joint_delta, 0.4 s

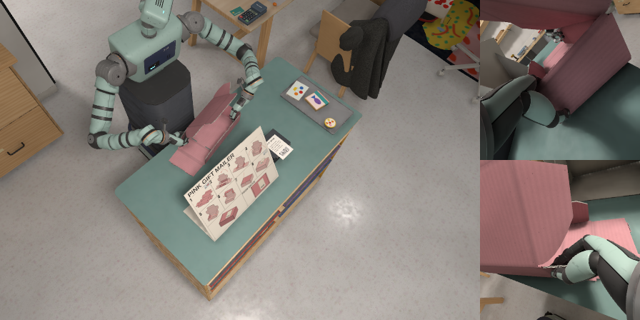R joints 32 50 -7 120 107 -88 95, 467 -149 879, -31 81 -50, 90 8 -43, 0, tips 10 34 104, 18 40 105, 3 49 105. L joints 56 44 -26 97 113 -90 -8, 539 110 842, -1 -15 -99, -19 97 -15, 15, tips 13 -33 102, 18 -61 105, 3 -62 105. Torso joints 152. Base. Camera 1184 -609 2239, -29 36 -89, 71 70 5

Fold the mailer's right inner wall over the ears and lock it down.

R503501496500500498505501t517536476i498483491m501483490 L510499498500504499508485t505473485i499521493m500508497
